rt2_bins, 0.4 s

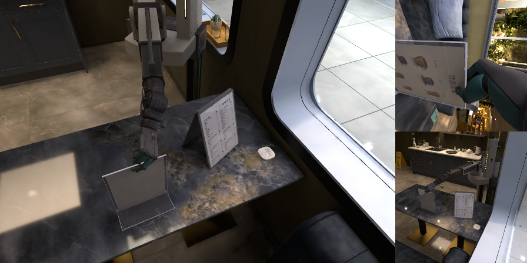R 813 349 291, 63 -44 -64, 59 81 2, 0, tips 15 43 120, 22 57 122, 5 57 122, -8 28 65, -16 31 56. Camera 1211 704 1024, -64 -22 -74, -36 93 3

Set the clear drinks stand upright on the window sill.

0 128 128 154 128 128 128 255 128 128 128 128 127 128 128 129 129 128 128 128 128 128 128
